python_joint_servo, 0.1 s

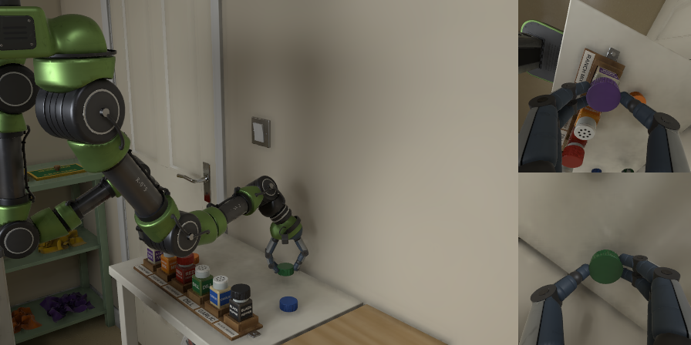R joints -16 29 68 -33 -73 -122, 678 -109 900, 1 0 -100, -78 62 0, 38, tips 0 -27 145, 12 28 146, -12 28 147. L joints -6 -11 127 -16 -80 -158, 439 210 952, 0 0 -100, 95 31 0, 39, tips 0 28 145, 12 -28 146, -12 -28 146. Torso joints 689. Base. Camera -296 -1220 1596, 60 75 -27, 78 -62 -1
right.servo_j([-0.280, 0.508, 1.182, -0.576, -1.275, -2.136])
right.gripper.move(0.038)
right.move_thumb(0.000, -0.027, 0.145)
right.move_index(0.012, 0.028, 0.146)
right.move_middle(-0.012, 0.028, 0.147)
left.servo_j([-0.111, -0.185, 2.224, -0.273, -1.388, -2.756])
left.gripper.move(0.039)
left.move_thumb(0.000, 0.028, 0.145)
left.move_index(0.012, -0.028, 0.146)
left.move_middle(-0.012, -0.028, 0.146)
torso.move(0.689)
base.move(0.000, 0.000, 0.000)

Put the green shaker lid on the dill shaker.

right.servo_j([-0.331, 0.378, 1.492, -0.561, -1.437, -2.223])
right.gripper.move(0.023)
right.move_thumb(0.000, -0.016, 0.142)
right.move_index(0.012, 0.019, 0.144)
right.move_middle(-0.012, 0.018, 0.145)
left.servo_j([-0.113, -0.188, 2.221, -0.274, -1.383, -2.754])
left.gripper.move(0.024)
left.move_thumb(0.000, 0.016, 0.142)
left.move_index(0.012, -0.019, 0.144)
left.move_middle(-0.012, -0.018, 0.144)
